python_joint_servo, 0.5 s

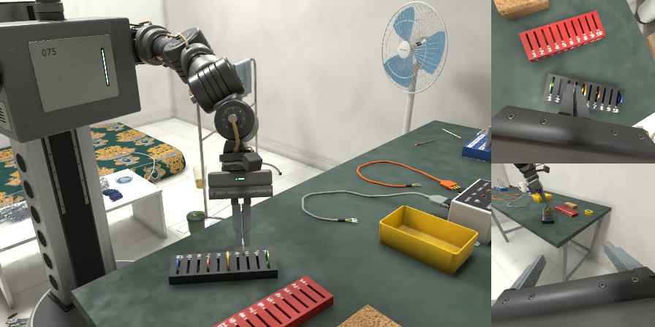R joints -30 43 44 132 -49 -1 -134, 416 -415 111, 85 44 -29, 52 -80 30, 110. L joints 93 -16 -119 26 -51 27 -79, 734 -62 70, 29 -31 -90, -73 -69 0, 3. Torso joints 631. Camera 1131 -506 469, -60 70 -39, 76 65 -3
right.servo_j([-0.523, 0.758, 0.769, 2.310, -0.860, -0.019, -2.345])
right.gripper.move(0.110)
left.servo_j([1.630, -0.283, -2.075, 0.447, -0.885, 0.466, -1.386])
left.gripper.move(0.003)
torso.move(0.631)

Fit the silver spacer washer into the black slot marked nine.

right.servo_j([-0.522, 0.760, 0.768, 2.311, -0.860, -0.021, -2.344])
left.servo_j([1.663, -0.245, -1.898, 0.819, -0.941, 0.168, -1.201])
left.gripper.move(0.000)
